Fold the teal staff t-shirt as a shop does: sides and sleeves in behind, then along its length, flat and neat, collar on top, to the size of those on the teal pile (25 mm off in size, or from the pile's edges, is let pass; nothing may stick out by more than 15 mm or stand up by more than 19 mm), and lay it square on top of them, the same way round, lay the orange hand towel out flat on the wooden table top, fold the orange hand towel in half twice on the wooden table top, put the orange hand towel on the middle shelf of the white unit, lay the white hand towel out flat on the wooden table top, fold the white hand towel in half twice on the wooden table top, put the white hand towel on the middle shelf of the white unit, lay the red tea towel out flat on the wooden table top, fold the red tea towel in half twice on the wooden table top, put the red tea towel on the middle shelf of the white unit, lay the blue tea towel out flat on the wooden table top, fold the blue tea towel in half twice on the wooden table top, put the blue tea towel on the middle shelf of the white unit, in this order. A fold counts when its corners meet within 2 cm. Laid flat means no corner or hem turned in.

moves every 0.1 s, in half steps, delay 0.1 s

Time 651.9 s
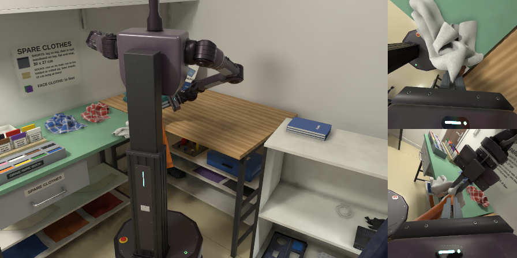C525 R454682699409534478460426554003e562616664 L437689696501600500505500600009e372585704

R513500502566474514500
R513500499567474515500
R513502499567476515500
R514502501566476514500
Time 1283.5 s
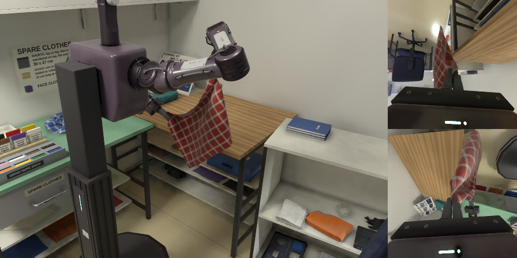C525 R532611615491582556444543429003e537563501 L475675656578558479534488593002e350605668

R506510500505494509500 L462448539516512515500
R506512500505496509500 L465448536516512515500
R503512500505496509500 L468446536516512515500
R503510500505496509500 L470446535516510515500
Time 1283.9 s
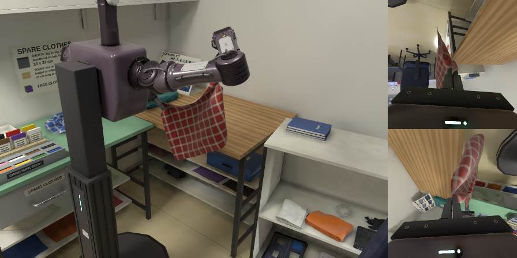C525 R533613616484579559444541428003e537567500 L467664664569570480544481588002e346597668

R504510502505496509500 L471446534517508517500
R505512503508494509500 L474444531520506517500
R505512506508494509500e506520500 L477442531523502514500
R507512505508496509500 L481440533526500514500
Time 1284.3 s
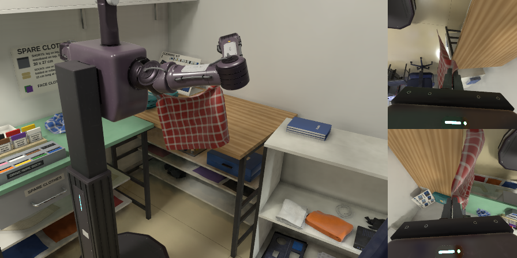C525 R534616617476575562444541428003e538571499 L461652671560580489550474583002e346592668

R505512506508496509500 L483438532526500514500
R507512507509494508500 L485436532525498516500
R508514509508494506500 L487436533525498516500
R509514510507494507500 L488434532525500516500e538478522
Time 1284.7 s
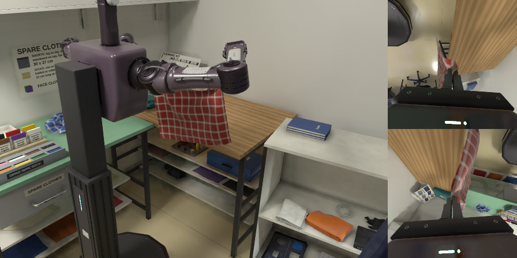C525 R537620619468569565444542428003e538573499 L457637680549587508553463576002e350589671

R509512510508496509500 L491434532525500513500e537468521
R507510507507496507500e504494504 L494446524521498511500e532466515
R504508502504498504500e504504507 L495462515515498508500e525470510
R500502500 L495478507e515486505
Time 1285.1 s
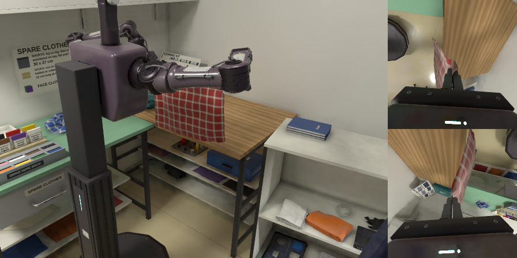C525 R538622621463564567444542429003e539573500 L457627685542588519555458572002e356582674

L497492503501500501500e508494503
R499498499501500499500
hold
R499500499500500500500
